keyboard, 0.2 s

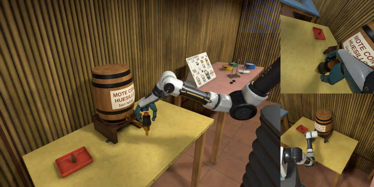R 11 440 695, 1 100 1, -99 1 10, 48, tips 15 15 124, 24 78 125, 6 78 125, -10 40 64, -21 40 59. Base. Camera 621, -2 40 92, 100 5 0

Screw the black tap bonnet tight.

> q23 ring 0 0 1 little 0 -1 1
